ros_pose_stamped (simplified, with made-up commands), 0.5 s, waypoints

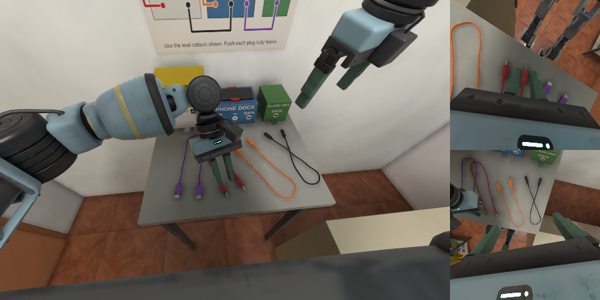R 473 -222 254, 16 7 -98, 43 -90 0, 110. L 409 -24 57, -50 -18 -84, -35 94 1, 20. Base. Head -5 52. Camera 213 -7 425, 61 -5 -79, -9 -100 0
right_pose: {position: {x: 0.4727, y: -0.2221, z: 0.2545}, orientation: {x: -0.971, y: -0.221, z: -0.088, w: 0.018}}
right_gripper: {position: 0.1100}
left_pose: {position: {x: 0.4088, y: -0.0240, z: 0.0570}, orientation: {x: 0.170, y: -0.945, z: 0.047, w: 0.275}}
left_gripper: {position: 0.0203}
base: {forward: 0.0000, left: 0.0000, turn_left: 0.000}
head: {pan: -0.088, tilt: 0.906}

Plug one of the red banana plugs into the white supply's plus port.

right_pose: {position: {x: 0.4729, y: -0.2218, z: 0.2544}, orientation: {x: -0.971, y: -0.220, z: -0.088, w: 0.018}}
left_pose: {position: {x: 0.4105, y: -0.0177, z: 0.0154}, orientation: {x: 0.171, y: -0.945, z: 0.047, w: 0.274}}
base: {forward: 0.0000, left: -0.0001, turn_left: 0.000}
